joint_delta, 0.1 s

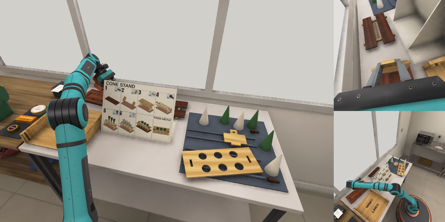R joints -25 33 63 -41 108 -63, 869 223 127, -9 -73 -68, -99 12 0, 37. Camera -16 -319 700, 77 18 -61, 24 -97 1

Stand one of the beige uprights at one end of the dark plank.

R500500502498500500487
